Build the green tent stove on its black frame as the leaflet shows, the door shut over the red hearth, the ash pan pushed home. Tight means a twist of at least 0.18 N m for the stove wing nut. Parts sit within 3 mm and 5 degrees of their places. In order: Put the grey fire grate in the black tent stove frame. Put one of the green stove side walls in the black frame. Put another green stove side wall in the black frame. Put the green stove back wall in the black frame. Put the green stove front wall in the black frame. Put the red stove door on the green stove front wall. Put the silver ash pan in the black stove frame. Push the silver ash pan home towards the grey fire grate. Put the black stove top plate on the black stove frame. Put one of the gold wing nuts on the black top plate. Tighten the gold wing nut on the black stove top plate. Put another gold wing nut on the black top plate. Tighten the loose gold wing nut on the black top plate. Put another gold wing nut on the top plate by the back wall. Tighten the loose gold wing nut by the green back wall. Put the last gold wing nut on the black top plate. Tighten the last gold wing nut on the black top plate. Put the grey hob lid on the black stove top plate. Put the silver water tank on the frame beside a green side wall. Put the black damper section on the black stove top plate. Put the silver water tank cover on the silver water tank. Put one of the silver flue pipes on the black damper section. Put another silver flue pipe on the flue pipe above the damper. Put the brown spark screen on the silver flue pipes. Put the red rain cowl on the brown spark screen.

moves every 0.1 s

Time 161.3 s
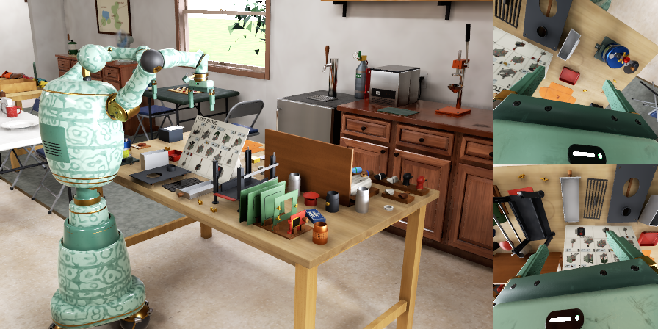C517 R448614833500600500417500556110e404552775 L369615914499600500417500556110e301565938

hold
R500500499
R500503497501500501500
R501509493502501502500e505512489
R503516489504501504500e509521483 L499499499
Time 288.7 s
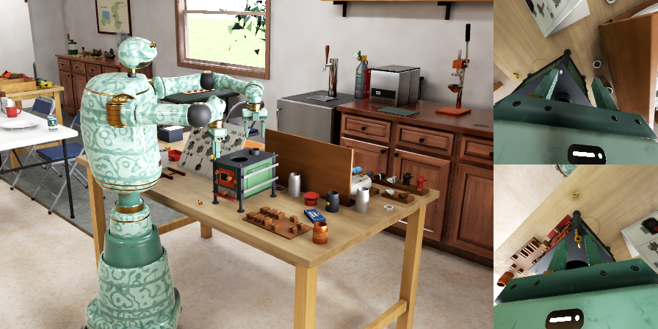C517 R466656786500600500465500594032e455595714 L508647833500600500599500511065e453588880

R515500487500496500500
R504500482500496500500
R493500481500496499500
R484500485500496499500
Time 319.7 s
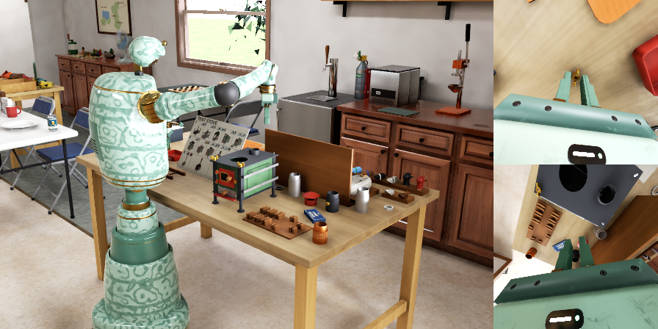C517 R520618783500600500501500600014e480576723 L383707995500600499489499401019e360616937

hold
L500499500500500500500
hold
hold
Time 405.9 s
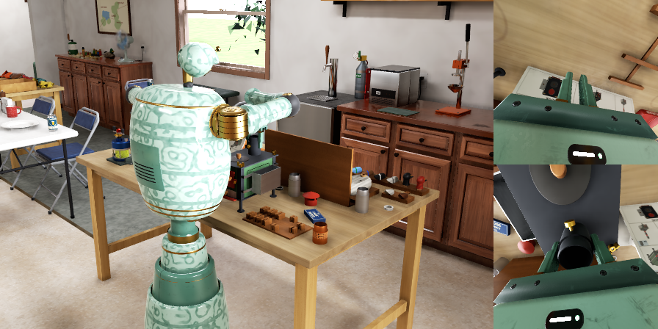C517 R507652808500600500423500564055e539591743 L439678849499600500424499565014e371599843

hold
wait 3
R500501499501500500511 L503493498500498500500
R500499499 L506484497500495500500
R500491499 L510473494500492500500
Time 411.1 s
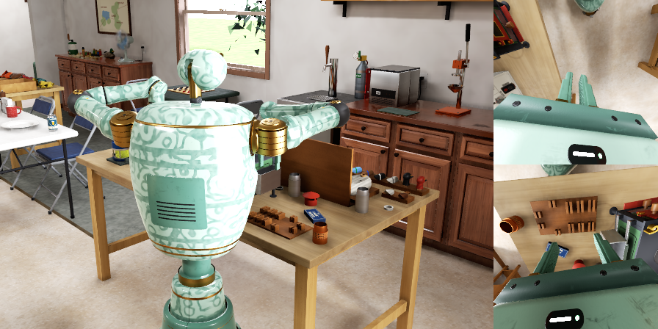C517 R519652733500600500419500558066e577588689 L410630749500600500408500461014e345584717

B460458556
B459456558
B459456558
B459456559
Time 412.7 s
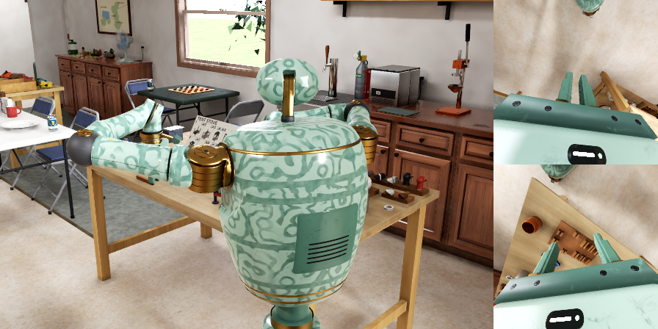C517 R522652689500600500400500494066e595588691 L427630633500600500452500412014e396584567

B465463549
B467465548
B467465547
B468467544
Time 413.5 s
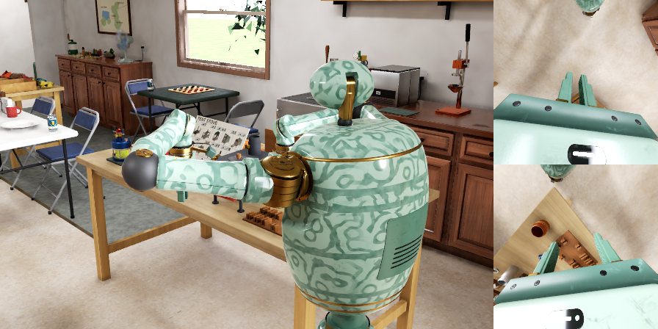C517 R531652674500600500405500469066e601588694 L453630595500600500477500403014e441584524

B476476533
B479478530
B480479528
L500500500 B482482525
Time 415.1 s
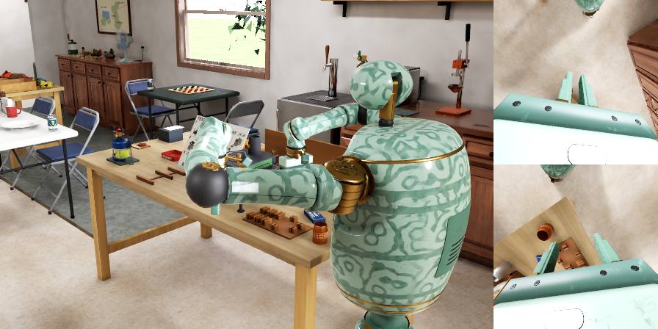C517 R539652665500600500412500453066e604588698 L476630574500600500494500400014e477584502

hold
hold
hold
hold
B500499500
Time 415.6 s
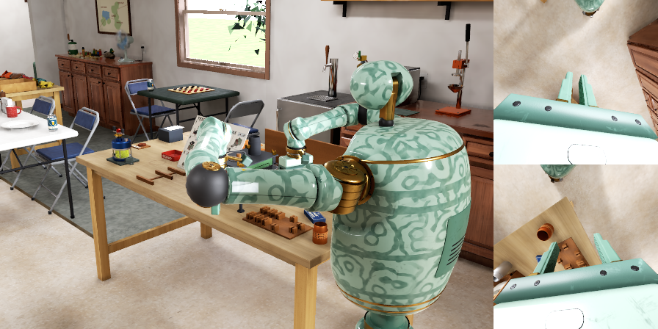C517 R539652665500600500412500453066e604588698 L476630574500600500494500400014e477584502

B499496500
B499494500
B499491501
B499489501
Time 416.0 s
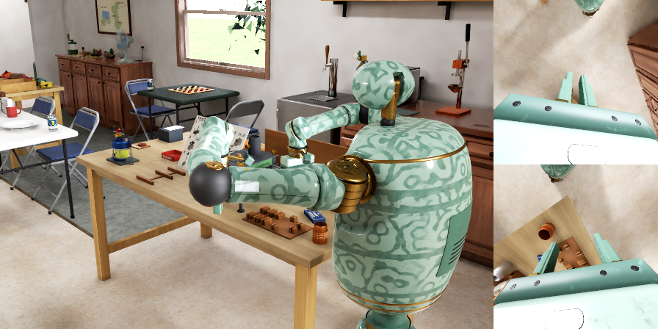C517 R541652667500600500412500453066e606588699 L478630576500600500494500400014e479584503

B498487501
B497484500
B497481500
B497479501
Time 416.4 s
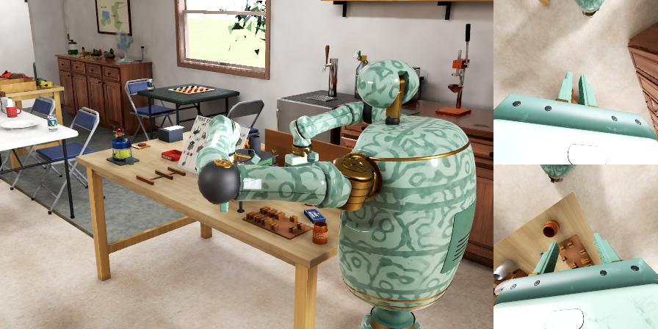C517 R546652671500600500412500452066e611588704 L483630580500600500494500400014e484584508

B497477501
B496475501
B496472501
B496470502
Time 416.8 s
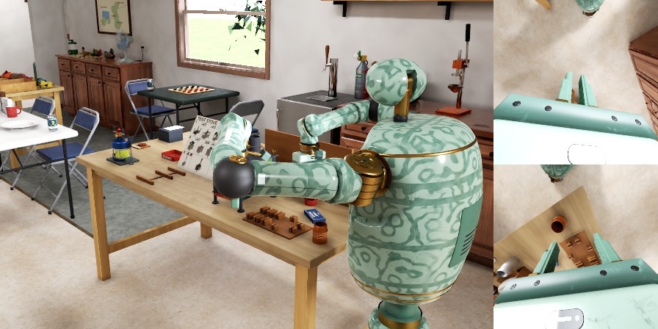C517 R553652678500600500412500452066e618588711 L491630587500600500494500400014e492584515

B496468502
B495466501
B494464501
B494462502
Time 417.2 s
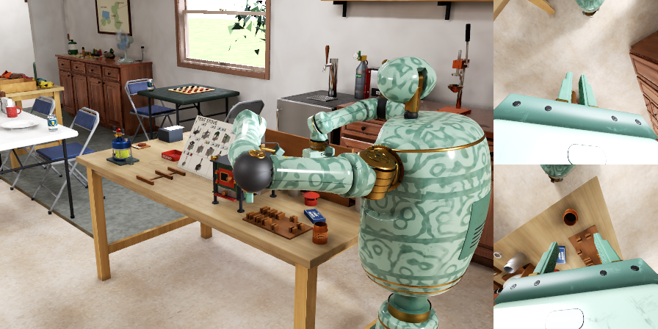C517 R563652688500600500412500452066e628588721 L501630597500600500495500400014e502584524

B494460502
B494458502
B494456502
B494455502
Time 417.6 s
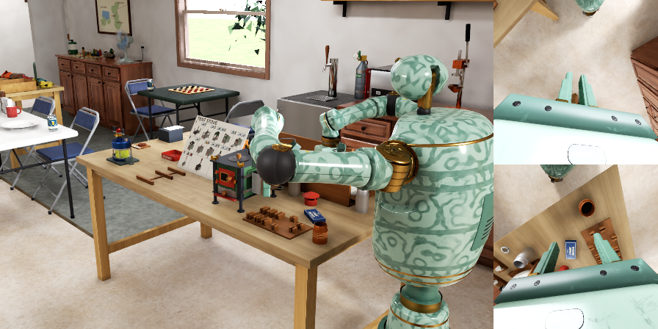C517 R575652700500600500413500451066e640588734 L514630609500600500496500400014e516584536

B493453502
B493451502
B493449502
B493448502
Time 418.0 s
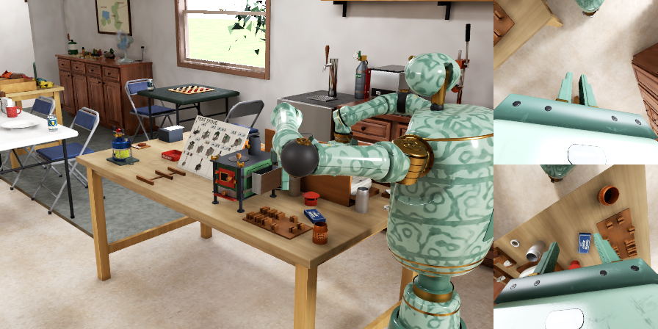C517 R590652715500600500413500451066e654588748 L529630622500600500496500400014e531584550

B492446502
B492446503
B492444503
B492443502
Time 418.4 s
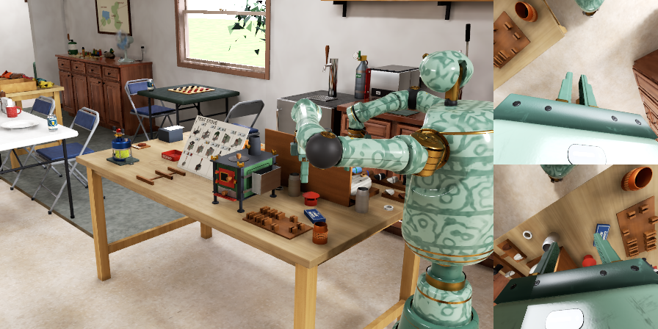C517 R606652731500600500413500450066e670588765 L546630638500600500497500400014e548584565

B491442502
B491441503
B491440503
B492439503
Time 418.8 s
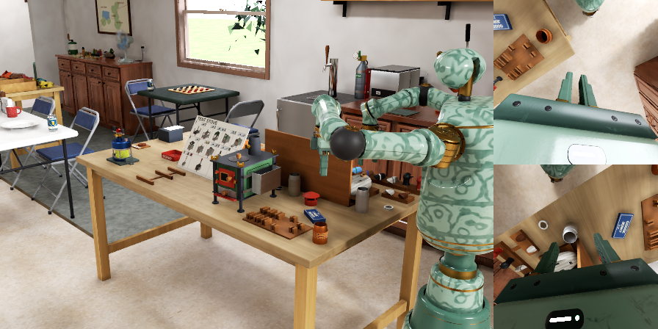C517 R623652748500600500414500449066e687588783 L564630655500600500498500400014e567584582

B492440502
B491439502
B491437503
B491437503
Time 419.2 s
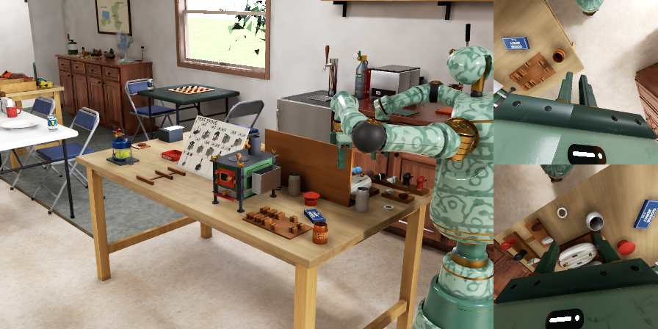C517 R640652766500600500414500449066e704588802 L582630673500600500498500400014e585584600

B491437503
B491438503
B491437503
B491438503
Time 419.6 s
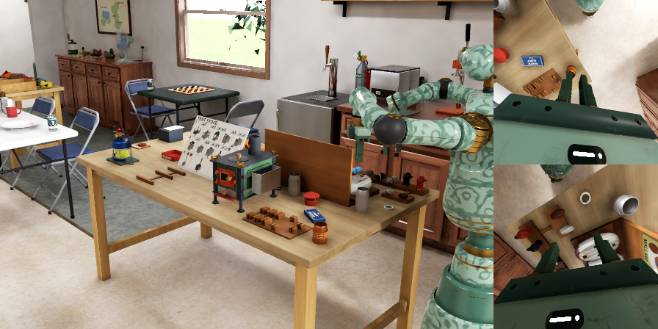C517 R658652785500600500415500448066e722588821 L601630691500600500499500400014e605584619

B491438502
B491438502
B491438503
B491438503
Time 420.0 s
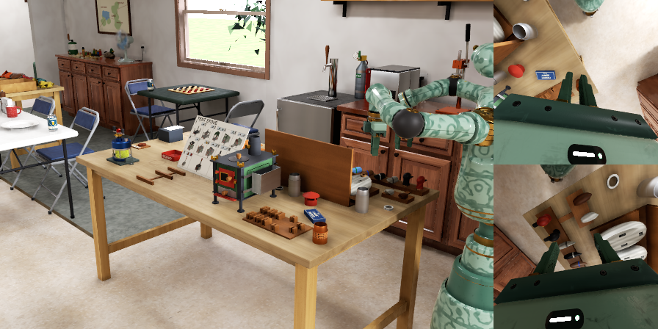C517 R676652804500600500415500447066e739588841 L619630710500600500500500400014e624584637

B491438503
B491440503
B491440503
B491441502
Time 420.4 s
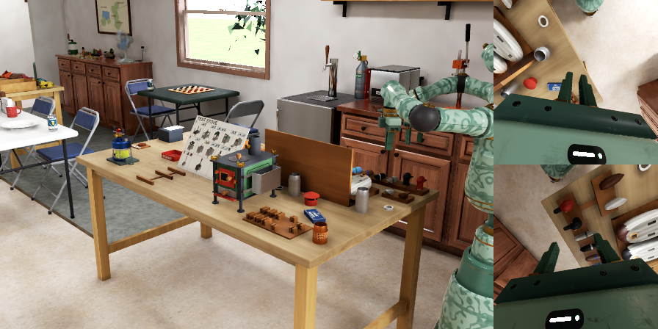C517 R693652823500600500415500447066e756588860 L637630728500600500501500400014e643584655

B492442502
B492443502
B492444503
B492446503
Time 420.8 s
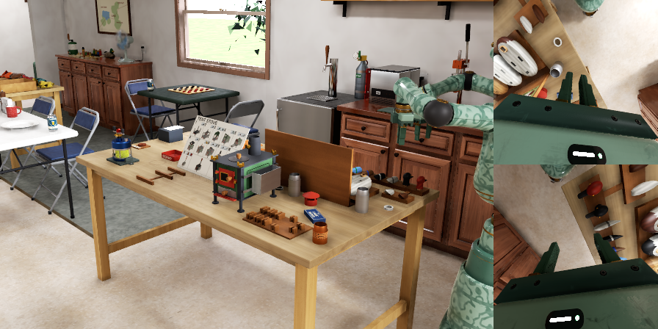C517 R709652841499600500416500446066e772588878 L654630745500600500502500400014e660584673

B492446502
B492447502
B493449502
B493450502
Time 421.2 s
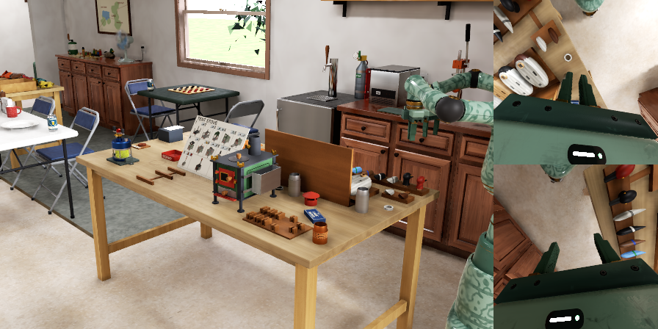C517 R724652857499600500416500445066e786588895 L669630761500600500502500400014e675584689

B493452502
B493454502
B494456502
B494458502
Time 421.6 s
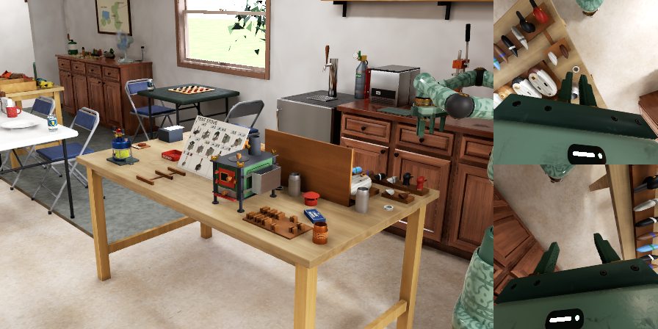C517 R737652872499600500417500445066e799588910 L683630776500600500503500400014e689584703

B494460502
B494461502
B495463502
B495465501
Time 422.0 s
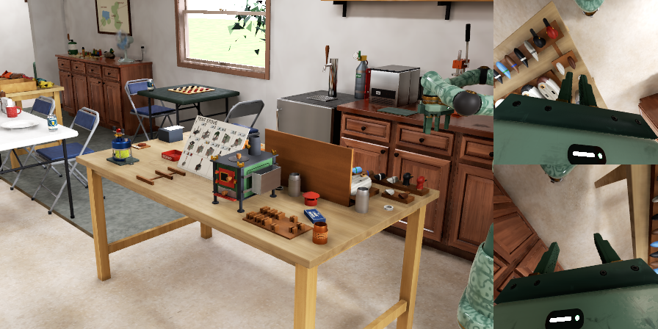C517 R748652884499600500417500444066e810588922 L694630787500600500503500400014e701584715

B496468501
B496470501
B496472502
B496474501
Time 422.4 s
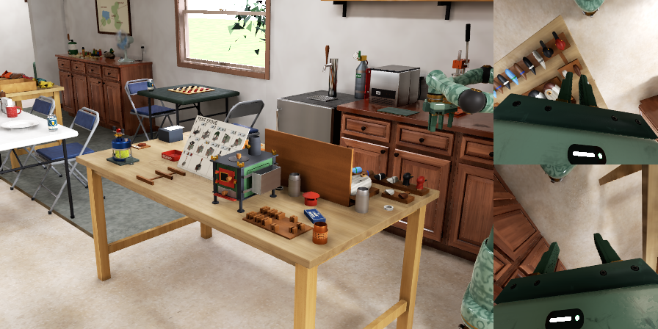C517 R756652893500600500417500444066e818588932 L702630797500600500504500400014e710584725

B496476501
B497478501
B497481501
B498484501
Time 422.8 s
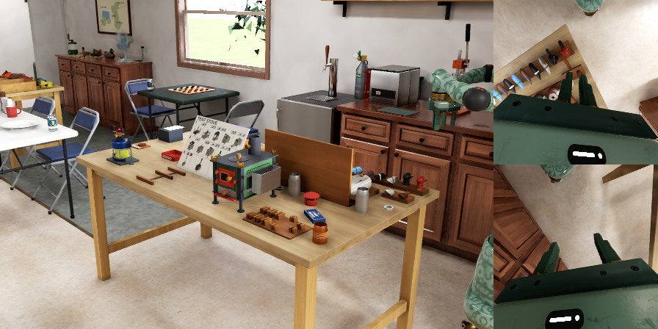C517 R762652900499600500417500444066e823588939 L709630804500600500504500400014e716584731

B498486500
B498488500
B498491500
B499493501
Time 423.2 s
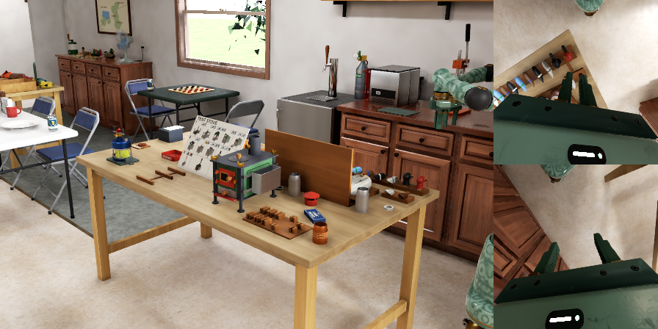C517 R765652904499600500417500444066e827588943 L712630808500600500504500400014e720584735

B500495501
hold
hold
hold
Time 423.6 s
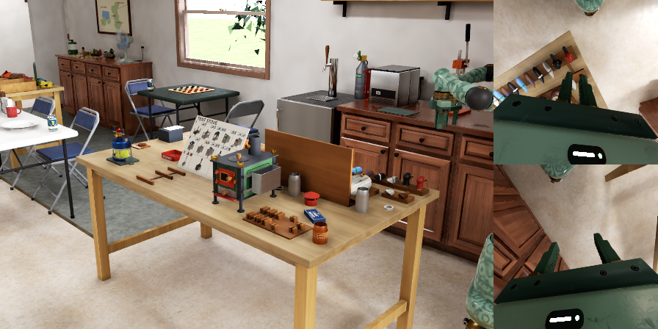C517 R766652905500600500417500444066e827588944 L713630808500600500504500400014e721584736

hold
hold
hold
hold
B501499501
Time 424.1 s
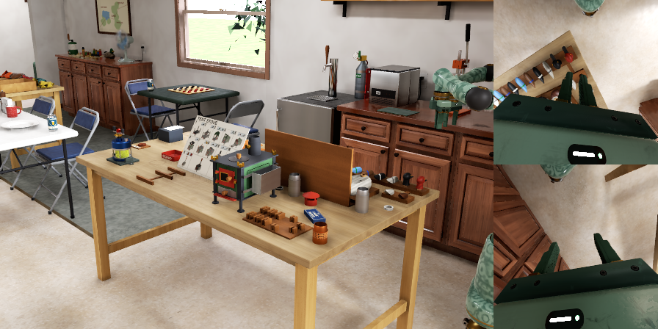C517 R766652905500600500417500444066e827588944 L713630808500600500504500400014e721584736

B503498502
B504497504
B505496505
B507495507
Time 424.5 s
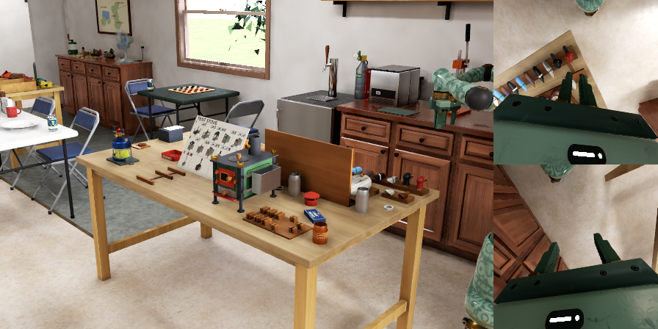C517 R764652906500600500418500443066e825588946 L712630809500600500506500400014e721584737

B508494508
B509493509
B511492510
B512491511
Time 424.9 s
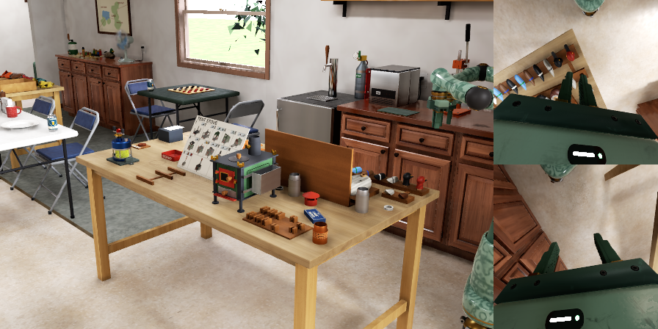C517 R759652909499600500420500440066e820588950 L710630810500600500508500400014e721584738

B513490513
B515489514
B516489515
B517488516
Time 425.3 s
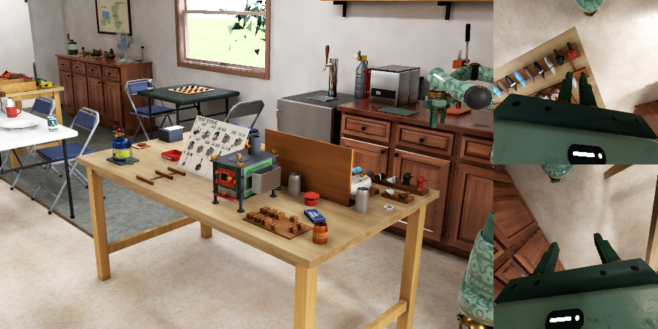C517 R752652913500600500422500437066e812588956 L708630812500600500513500401014e721584741

B519487517
B520485519
B521485520
B521484520
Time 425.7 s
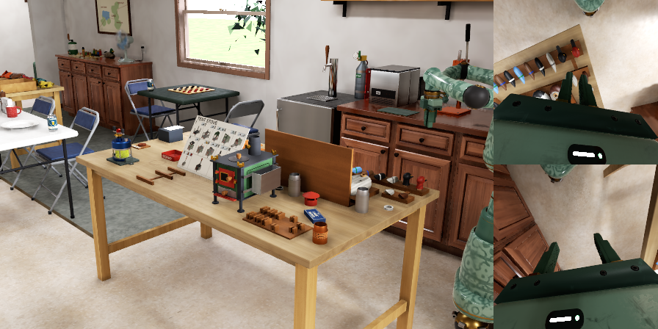C517 R743652919500600500426500433066e800588964 L704630815500600500518500402014e722584744

B522484521
B524483522
B525482524
B526482524
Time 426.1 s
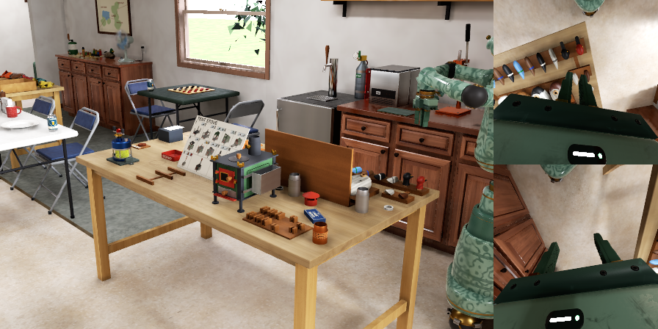C517 R731652924500600500431500428066e786588973 L699630818500600500525500403014e722584748

B526481525
B527480525
B528480526
B529480527
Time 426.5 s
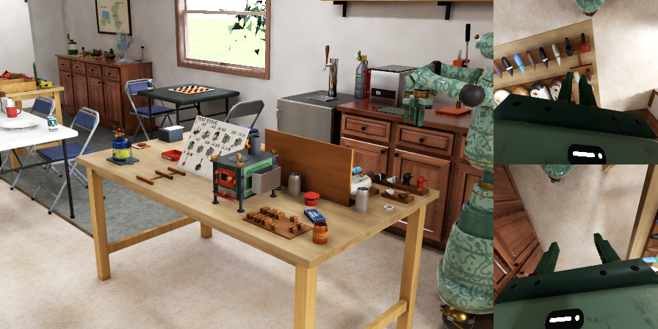C517 R718652929499600500436500423066e768588982 L694630821500600500532500405014e721584753

B529479528
B529479527
B530479528
B531478529
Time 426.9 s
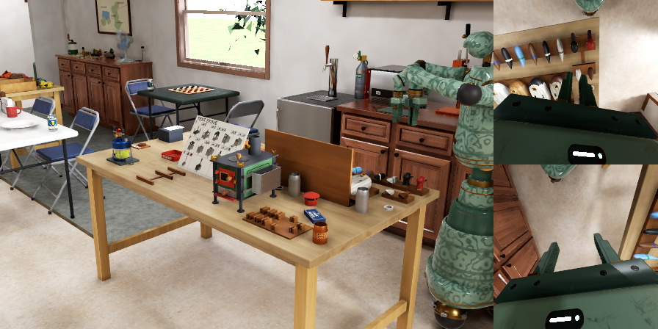C517 R703652933499600500443500418066e749588990 L688630824500600500540500408014e721584758

B531478529
B531478529
B531478529
B532478530
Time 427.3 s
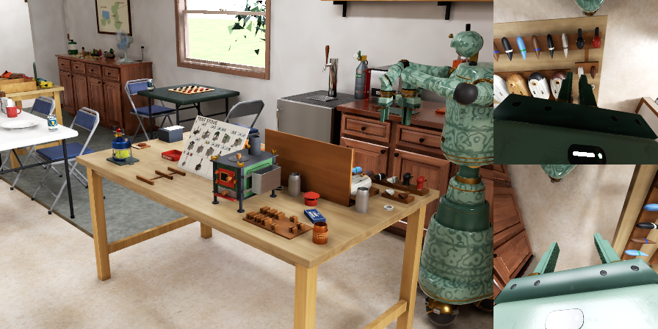C517 R686652936500600500450500413066e727588997 L681630826500600500548500412014e720584764

B532478530
B532477530
B531477530
B531478529
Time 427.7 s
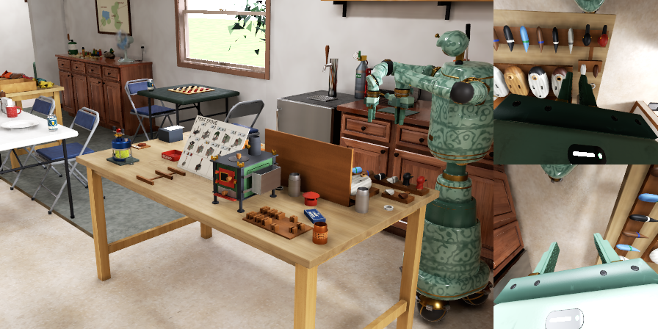C517 R669652938500600500458500409066e705588999 L674630828500600500555500417014e718584769

B531478528
B531478529
B530479529
B530479529
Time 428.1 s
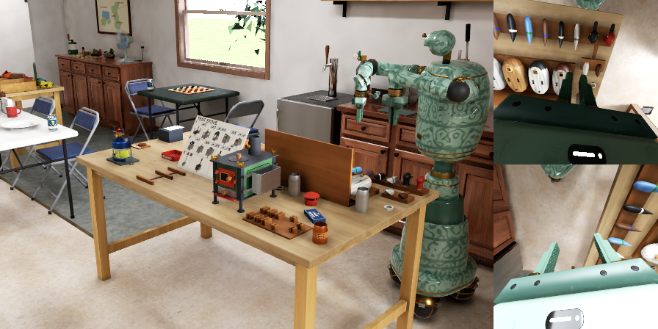C517 R653652938500600500466500406066e683588999 L667630829500600500562500422014e716584774

B530478528
B530478527
B529479527
B528480527
